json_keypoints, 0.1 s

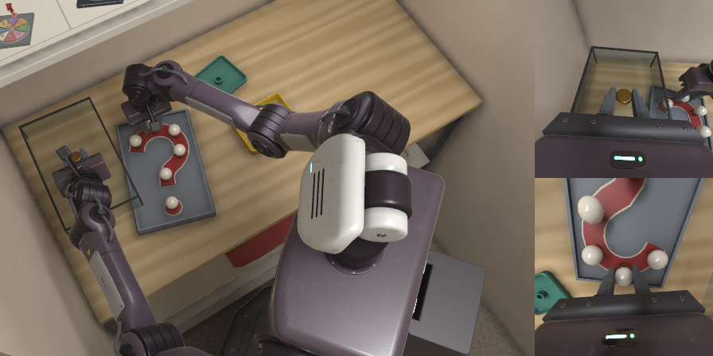R 584 -341 58, 0 0 -100, 67 74 -1, 29. L 673 -152 175, 60 -55 -58, -67 -74 0, 27. Base. Camera 114 255 1406, 9 -38 -92, -94 -34 4
{"right": {"points": [584.5, -340.8, 177.8, 567.4, -359.7, 58.0, 600.5, -323.0, 57.7]}, "left": {"points": [600.5, -86.2, 244.8, 657.2, -169.3, 175.3, 688.7, -134.5, 175.3]}, "base": [0.0, 0.0, 0.000]}

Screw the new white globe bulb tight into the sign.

{"right": {"points": [587.0, -341.6, 177.0, 565.5, -349.7, 57.1, 607.9, -333.6, 57.0]}, "left": {"points": [601.0, -86.1, 245.2, 666.7, -159.3, 175.8, 680.2, -144.5, 175.8]}, "base": [0.1, 0.0, 0.000]}
